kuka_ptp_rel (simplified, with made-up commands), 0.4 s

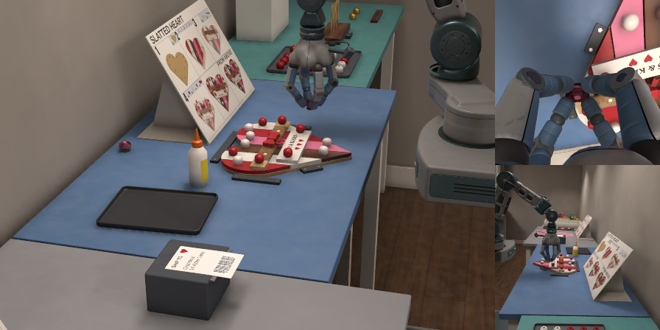R joints 68 -68 13 118 0 49 -30, 453 -154 96, 0 0 -100, 87 50 0, 21, tips 0 -20 156, 20 0 156, 0 20 156, -20 0 156. Torso joints 579. Base. Camera 83 1707 783, 25 -88 -41, -96 -27 -1

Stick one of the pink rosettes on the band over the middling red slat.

PTP_REL {A1 -5.45, A2 0.31, A3 11.30, A4 -12.40, A5 0.26, A6 1.14, A7 -9.28}
GRIP(6.5)
